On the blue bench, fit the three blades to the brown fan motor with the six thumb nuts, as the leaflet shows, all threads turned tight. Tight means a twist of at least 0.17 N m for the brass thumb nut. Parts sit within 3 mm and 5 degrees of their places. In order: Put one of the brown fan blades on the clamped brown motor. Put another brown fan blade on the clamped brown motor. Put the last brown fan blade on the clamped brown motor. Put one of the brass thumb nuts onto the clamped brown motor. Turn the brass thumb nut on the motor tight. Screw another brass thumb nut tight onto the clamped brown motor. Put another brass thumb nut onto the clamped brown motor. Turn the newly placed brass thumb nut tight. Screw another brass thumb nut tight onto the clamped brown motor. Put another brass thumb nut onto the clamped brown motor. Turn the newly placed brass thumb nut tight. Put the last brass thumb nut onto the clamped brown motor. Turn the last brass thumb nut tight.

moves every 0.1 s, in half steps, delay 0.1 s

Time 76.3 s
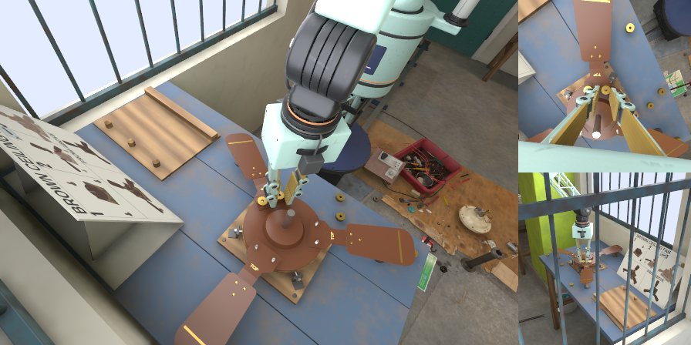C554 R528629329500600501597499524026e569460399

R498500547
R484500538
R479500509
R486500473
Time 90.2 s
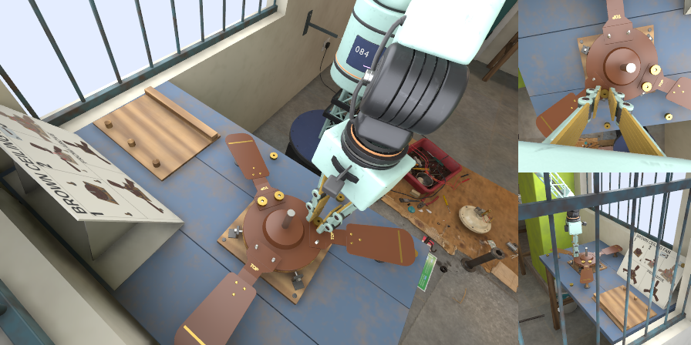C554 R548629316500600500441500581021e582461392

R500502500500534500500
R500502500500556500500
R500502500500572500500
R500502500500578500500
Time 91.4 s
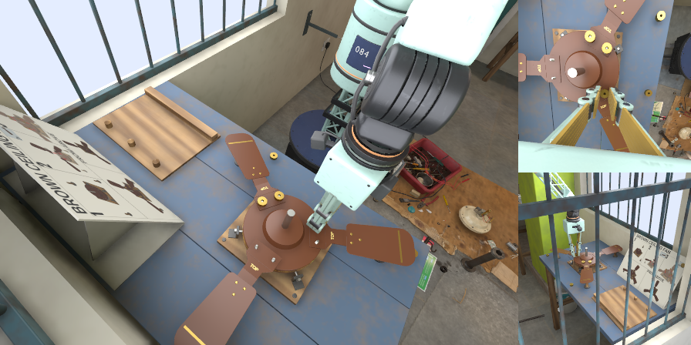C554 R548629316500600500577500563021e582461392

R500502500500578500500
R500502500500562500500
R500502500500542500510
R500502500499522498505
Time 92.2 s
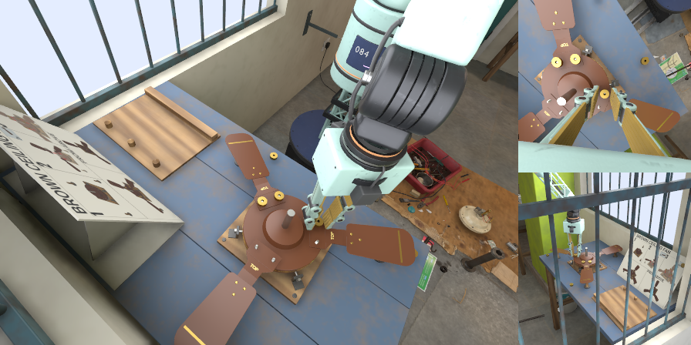C554 R548629316500600500599500511030e582461392

R501500502
R507500515
R510500525
R494498518
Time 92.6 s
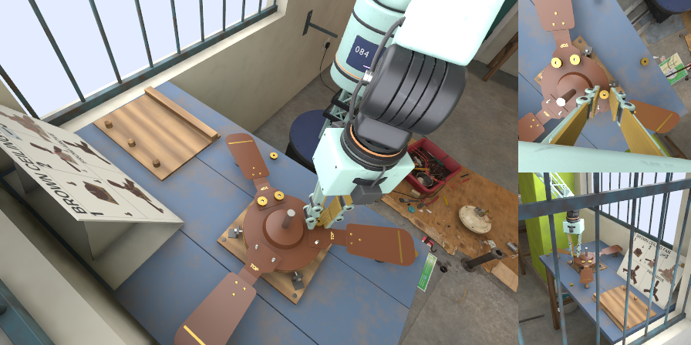C554 R549629318500600500599500511027e582459393

R481500508
R482500499
R489500499
hold
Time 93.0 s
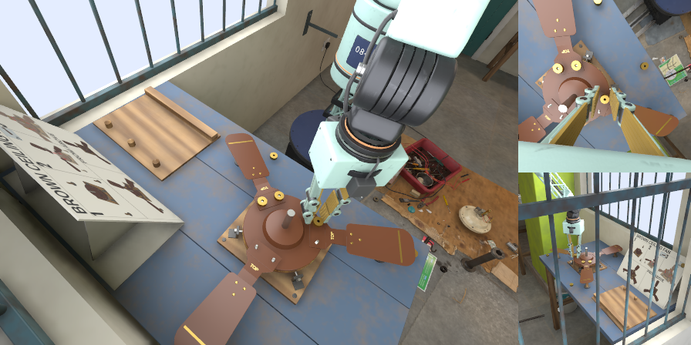C554 R547629319501600500599499512027e580459394

hold
hold
hold
hold
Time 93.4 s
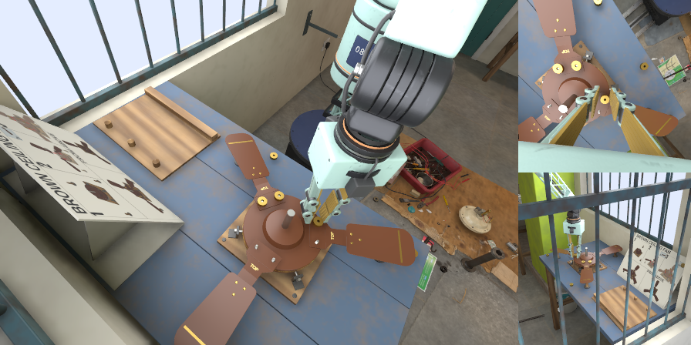C554 R547629319501600500599499512028e580460394

R494500469
R499500447
R513500455
R520500487
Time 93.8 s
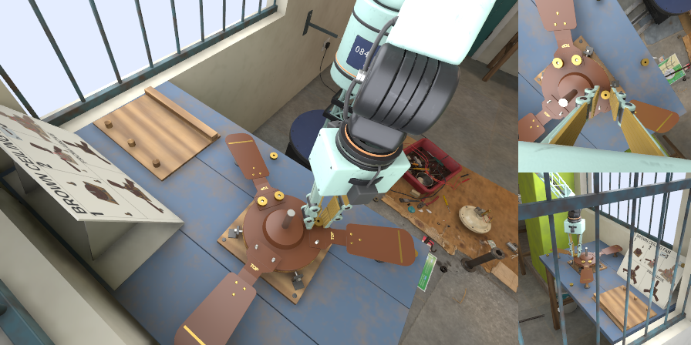C554 R548629314502600501599498512028e581462392

R514500525
R501500550
R488500543
R479498512
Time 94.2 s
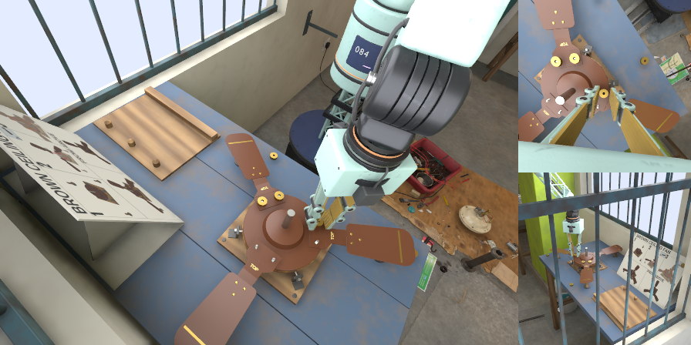C554 R549629319499600499599501511026e582458394

R482500471
R498500448
R511500456
R521500488
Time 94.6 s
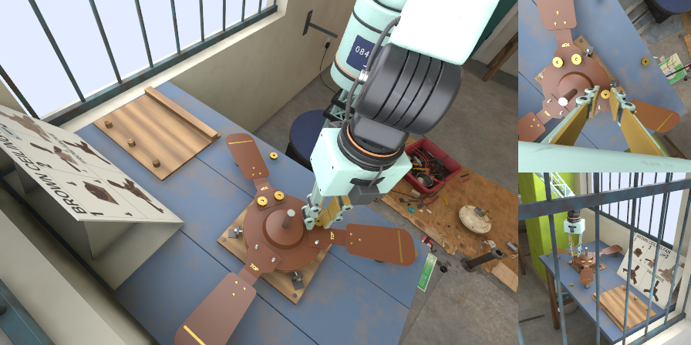C554 R548629313501600500599499512027e582463391

R516500528
R502500549
R489500541
R479500512
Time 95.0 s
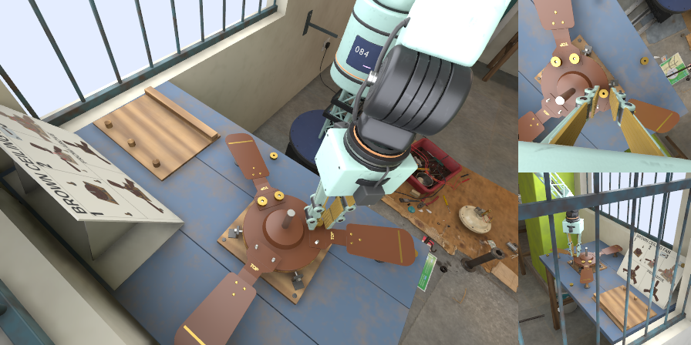C554 R549629318499600499599501511027e582458394

R482500474
R496500450
R512500457
R521500488
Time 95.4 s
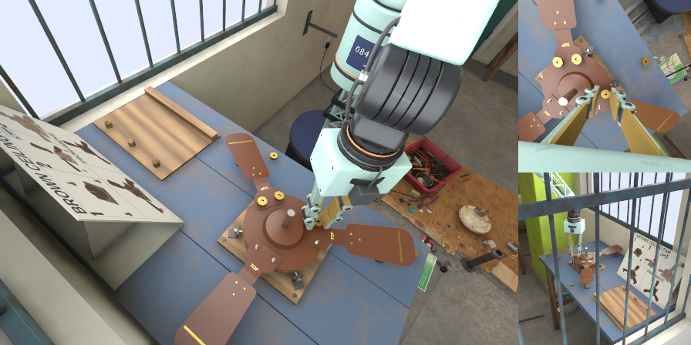C554 R548629313501600501599499512026e582463391

R516500528
R502500549
R488500540
R479498512
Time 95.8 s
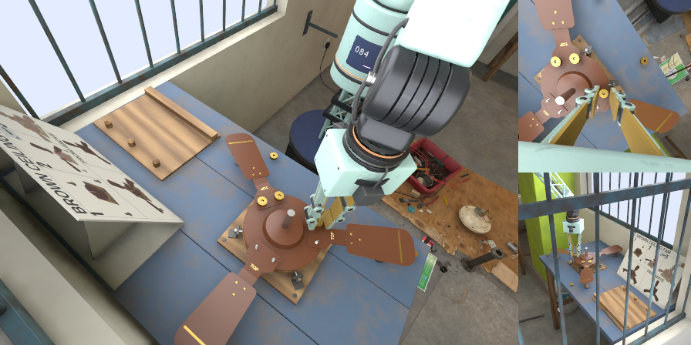C554 R549629317499600500599501511027e582460393

R483500475
R498500448
R512500457
R521500488
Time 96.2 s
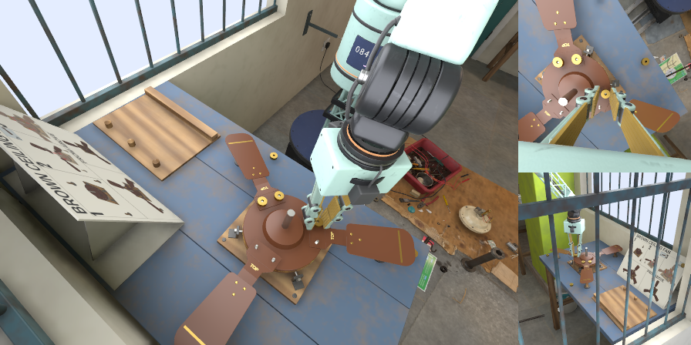C554 R548629314501600500599499512027e581462392

R516500528
R502500549
R489500541
R477500510
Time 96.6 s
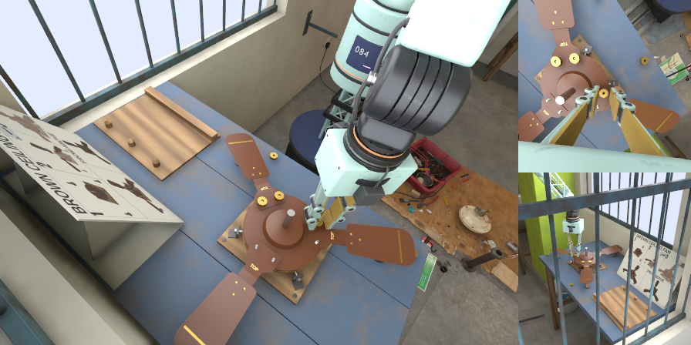C554 R549629318499600499599501511026e581459394

R482500474
R498500451
R512500457
R521500488
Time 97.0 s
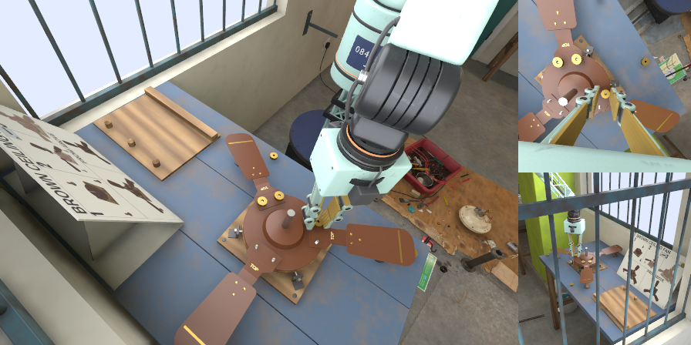C554 R548629314501600500599499512027e581462392

R516500528
R504500550
R489500541
R479500512
